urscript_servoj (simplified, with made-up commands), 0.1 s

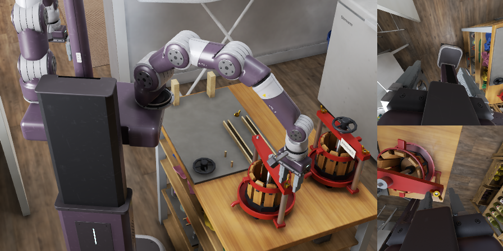R joints 115 44 28 61 0 47 -71, -148 -639 231, 0 0 -100, -69 -73 0, 43. L joints 8 11 10 128 0 31 -8, 345 226 340, 0 0 -100, 0 -100 0, 94. Torso joints 862. Base. Camera -1302 -404 1408, 77 6 -64, 8 -100 1
right: servoj([2.0041, 0.7743, 0.4867, 1.0614, -0.0008, 0.8142, -1.2451])
right: rq_move(137)
left: servoj([0.1328, 0.1909, 0.1726, 2.2359, 0.0013, 0.5433, -0.1341])
left: rq_move(0)
set_torso([0.862])
set_base([0.000, 0.000, 0.0000])

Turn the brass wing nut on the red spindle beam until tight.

right: servoj([2.0011, 0.7535, 0.5073, 1.0882, 0.0010, 0.7866, -1.2412])
